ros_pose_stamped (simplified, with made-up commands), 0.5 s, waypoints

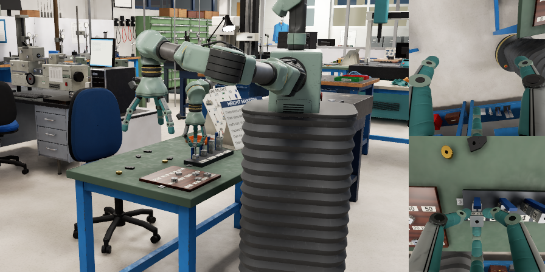R 469 -290 85, 0 -1 -100, -75 -66 0, 25, tips 0 -20 146, 18 10 146, -18 10 146. L 424 419 304, 0 0 -100, 0 -100 0, 142, tips 0 82 147, 71 -41 147, -71 -41 147. Base. Camera -39 1744 582, 22 -95 -22, -97 -22 1
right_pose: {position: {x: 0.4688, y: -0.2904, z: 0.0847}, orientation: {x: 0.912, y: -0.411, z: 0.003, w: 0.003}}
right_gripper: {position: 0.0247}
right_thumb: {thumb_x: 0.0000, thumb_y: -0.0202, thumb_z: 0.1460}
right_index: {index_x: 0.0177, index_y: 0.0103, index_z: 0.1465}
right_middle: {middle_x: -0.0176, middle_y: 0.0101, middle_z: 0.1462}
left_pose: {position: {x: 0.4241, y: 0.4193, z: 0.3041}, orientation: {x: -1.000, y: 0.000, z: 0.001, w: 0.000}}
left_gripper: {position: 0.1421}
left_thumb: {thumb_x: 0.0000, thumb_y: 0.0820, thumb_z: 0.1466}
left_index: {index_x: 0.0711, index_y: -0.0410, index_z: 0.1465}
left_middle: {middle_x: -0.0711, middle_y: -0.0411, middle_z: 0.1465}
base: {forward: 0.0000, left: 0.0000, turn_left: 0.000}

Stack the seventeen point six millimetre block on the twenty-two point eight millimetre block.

right_pose: {position: {x: 0.4690, y: -0.2902, z: 0.0710}, orientation: {x: 0.912, y: -0.411, z: 0.004, w: 0.002}}
right_gripper: {position: 0.0097}
right_thumb: {thumb_x: 0.0000, thumb_y: -0.0135, thumb_z: 0.1432}
right_index: {index_x: 0.0084, index_y: 0.0048, index_z: 0.1420}
right_middle: {middle_x: -0.0095, middle_y: 0.0056, middle_z: 0.1429}
left_pose: {position: {x: 0.4244, y: 0.4195, z: 0.3037}, orientation: {x: -1.000, y: 0.000, z: 0.000, w: 0.001}}
base: {forward: -0.0002, left: -0.0001, turn_left: 0.000}
